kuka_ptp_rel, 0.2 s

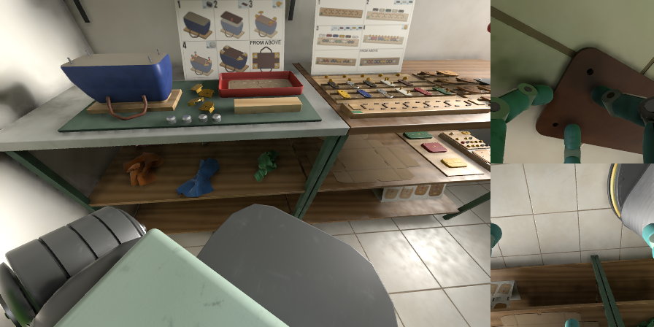R joints 112 72 -81 126 -121 140 94, 329 -348 771, 0 0 -100, 0 100 0, 142, tips 0 -82 147, 71 41 147, -71 41 147. L joints -22 27 -38 40 17 -21 44, -73 433 21, -13 18 -98, -99 -9 11, 45, tips 0 30 147, 26 -15 147, -26 -15 146. Torso joints 23. Base. Camera 91 40 1059, 60 35 -72, 50 -86 0

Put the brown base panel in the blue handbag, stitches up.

L: PTP_REL {A1 0.02, A2 0.17, A3 -0.29, A4 -0.46, A5 0.30, A6 0.65, A7 -0.32}
L: GRIP(45.9)
L: SET_index({index_x 1.1, index_y 0.5, index_z 0.2})
